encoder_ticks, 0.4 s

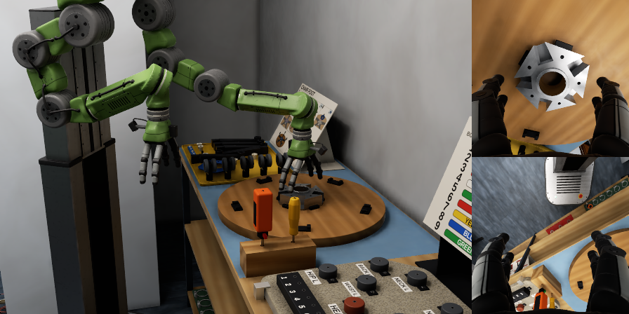R joints -5 -66 70 110 119 149 34, 267 -181 231, 0 0 -100, 0 100 0, 126, tips 18 -74 147, 18 74 147, -18 74 147, -18 -74 147. L joints -1 12 43 32 33 -105 101, 583 191 97, 1 0 -100, -39 -92 0, 126, tips 18 80 143, 18 -80 143, -18 -81 142, -18 81 143. Torso joints 842. Base. Camera 966 -1565 782, -31 90 -32, 95 32 -1
1990,1292,2841,3300,3398,3748,2432,126,18,-74,147,18,74,147,-18,74,147,-18,-74,147,2041,2188,2540,2412,2427,853,3194,126,18,80,143,18,-80,143,-18,-81,142,-18,81,143,842,0,0,2048

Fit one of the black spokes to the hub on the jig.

1989,1292,2841,3300,3398,3748,2433,126,18,-74,147,18,74,147,-18,74,147,-18,-74,147,2087,2115,2619,2459,2471,772,3099,116,18,67,146,18,-63,147,-18,-64,147,-18,63,147,842,0,0,2048
